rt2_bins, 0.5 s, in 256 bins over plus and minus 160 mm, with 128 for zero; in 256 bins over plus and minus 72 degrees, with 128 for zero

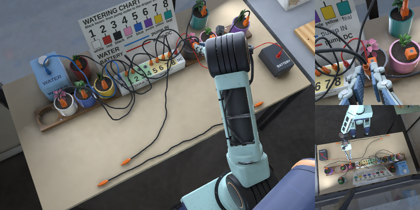R 607 -214 174, 71 0 -71, 1 -100 0, 13. Base. Camera 47 268 1200, 36 -18 -92, -45 -89 -1

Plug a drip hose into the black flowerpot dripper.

0 150 122 124 128 127 128 255 128 128 128
